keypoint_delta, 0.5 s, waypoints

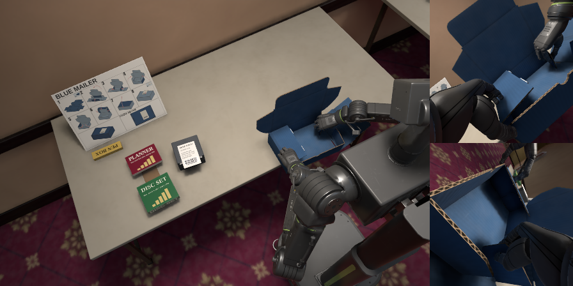R 358 1310 800, -8 93 35, -98 -2 -19, 0, tips 12 35 103, 17 45 106, 4 43 103, -10 40 101, -23 40 92. L 200 1262 626, 1 96 29, 31 28 -91, 53, tips 12 -6 104, 17 -72 105, 2 -70 104, -11 -69 102, -24 -73 92. Base. Camera 2112, -8 87 49, 100 9 0

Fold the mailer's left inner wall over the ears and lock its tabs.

R500509500502500497502501496t505530482i499480490m499494497r500498499l500500500 L510513521475503455533511492t501504500i502493499m502489502r500492500l501495498 B500500500
